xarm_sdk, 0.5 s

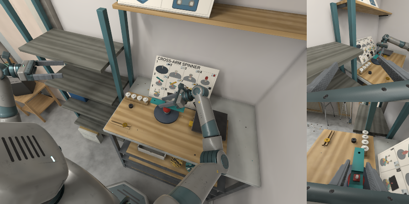R 681 -7 116, -11 75 -65, 99 13 -1, 50. L 450 498 343, 74 -64 -20, -63 -76 13, 128. Camera 119 -234 851, 56 29 -77, 48 -88 2
right.set_servo_cartesian([680.8, -6.8, 115.7, -179.5, -49.2, 97.4])
right.set_gripper_position(333)
left.set_servo_cartesian([449.5, 497.9, 342.9, 147.0, -76.0, -7.4])
left.set_gripper_position(850)

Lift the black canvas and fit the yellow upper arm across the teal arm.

right.set_servo_cartesian([680.5, -15.3, 183.7, -165.6, -58.9, 72.7])
right.set_gripper_position(532)
left.set_servo_cartesian([449.4, 497.9, 342.9, 147.3, -76.0, -7.6])
